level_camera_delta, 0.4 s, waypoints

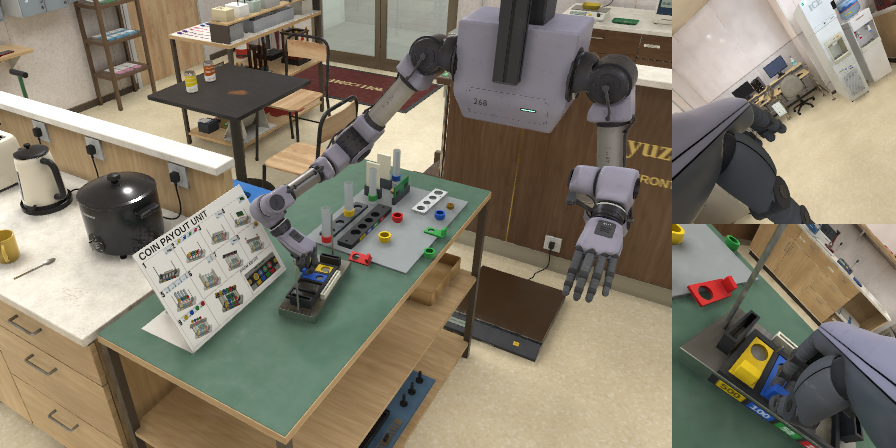R -116 1058 1430, 3 100 -5, 93 -4 -35, 6, tips 15 35 124, 21 56 126, 5 56 125, -12 43 56, -28 40 51. L 459 749 942, -20 94 -27, 47 33 82, 96, tips 15 12 123, 26 -105 124, 5 -106 125, -16 -106 122, -40 -102 103. Base. Camera 1116, -1 53 84, 100 3 0

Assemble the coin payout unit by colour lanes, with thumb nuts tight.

R500500501500500500506t500496500i501505500m500505500r500500500l500500500 L500500500 B500500500
